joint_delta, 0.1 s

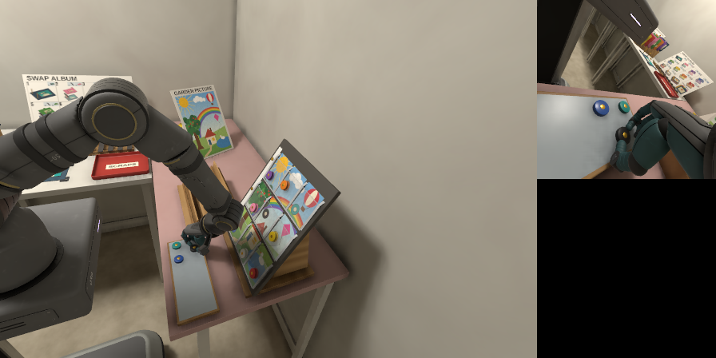R joints 2 53 -1 98 -145 -60 26, 396 63 11, -1 1 -100, -57 82 1, 10, tips 14 23 90, 14 55 92, 6 36 57. Torso joints 580. Base. Camera 333 -450 611, 39 73 -56, 91 -40 11

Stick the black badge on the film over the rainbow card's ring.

R499484498509499493503499t500500499i500497499m500501499
